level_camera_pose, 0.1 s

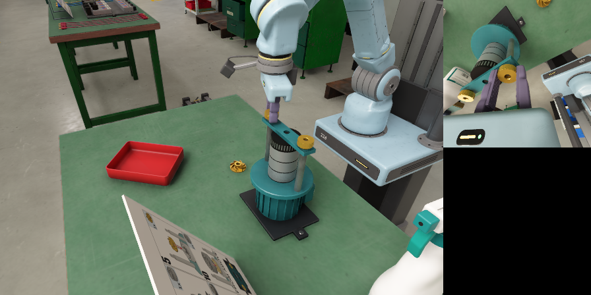R 98 306 565, 0 100 0, -4 0 100, 27. Camera 1364, -1 58 81, 100 2 0
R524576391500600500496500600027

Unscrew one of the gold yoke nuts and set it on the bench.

R524576391500600500478500598042
